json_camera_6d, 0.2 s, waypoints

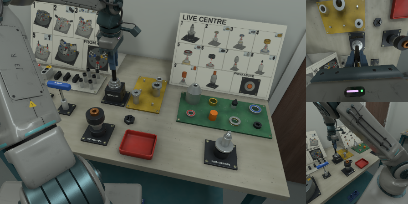R -142 -135 826, -5 73 68, -21 66 -72, 16. Base. Camera 635, 4 -73 -68
{"arm": {"position": [-0.142, -0.135, 0.826], "rotation": [0.977, 0.175, -0.120, -0.207, 0.661, -0.721], "gripper": 0.016}, "base": [0.000, 0.000, 0.000]}

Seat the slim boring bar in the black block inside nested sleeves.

{"arm": {"position": [-0.144, -0.110, 0.850], "rotation": [0.977, 0.174, -0.121, -0.207, 0.660, -0.722], "gripper": 0.000}, "base": [0.000, 0.000, 0.000]}
